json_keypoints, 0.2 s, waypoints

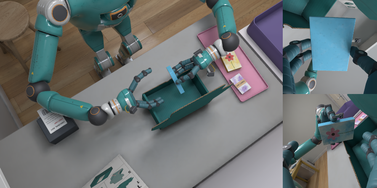R 541 -79 1006, 8 100 0, 71 -6 -70, 118, tips 0 -68 145, 12 67 146, -12 67 147. L 553 22 989, -5 -94 -32, 59 -29 76, 65, tips 0 43 145, 12 -39 146, -12 -39 146. Base. Camera 773 -305 1948, -24 17 -96, 56 83 1
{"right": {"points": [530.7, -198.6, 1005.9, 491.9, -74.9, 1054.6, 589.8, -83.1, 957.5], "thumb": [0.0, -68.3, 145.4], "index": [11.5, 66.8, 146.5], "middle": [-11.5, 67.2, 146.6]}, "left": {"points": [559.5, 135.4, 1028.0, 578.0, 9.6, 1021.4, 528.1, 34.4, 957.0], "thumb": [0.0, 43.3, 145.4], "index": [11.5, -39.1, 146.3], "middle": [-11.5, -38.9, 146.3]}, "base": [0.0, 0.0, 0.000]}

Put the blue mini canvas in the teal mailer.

{"right": {"points": [538.5, -175.3, 999.8, 499.7, -52.1, 1049.7, 596.9, -59.4, 951.5], "thumb": [0.0, -68.9, 146.1], "index": [11.5, 66.9, 146.3], "middle": [-11.5, 67.3, 146.4]}, "left": {"points": [552.7, 139.6, 1010.9, 573.2, 16.7, 1021.7, 525.5, 24.4, 970.7], "thumb": [0.0, 30.8, 144.3], "index": [11.5, -29.2, 145.3], "middle": [-11.5, -29.0, 145.3]}}
